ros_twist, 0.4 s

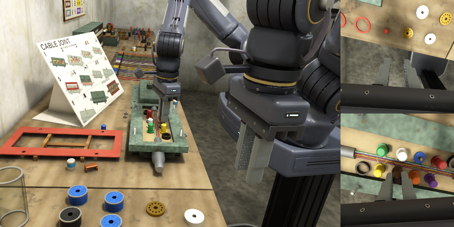R 401 -46 84, 0 0 -100, 17 -99 0, 14. L 392 435 216, -1 0 -100, 0 -100 0, 23. Base. Camera 601 729 427, -25 -89 -38, -97 24 9

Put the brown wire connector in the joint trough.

right_twist: {linear: {x: 0.000, y: -0.001, z: -0.006}, angular: {x: 0.00, y: 0.00, z: 0.58}}
right_gripper: {position: 0.007}
left_twist: {linear: {x: 0.000, y: 0.000, z: 0.000}, angular: {x: 0.00, y: 0.00, z: 0.00}}
left_gripper: {position: 0.023}
cmd_vel: {linear: {x: 0.000, y: 0.000}, angular: {z: 0.000}}
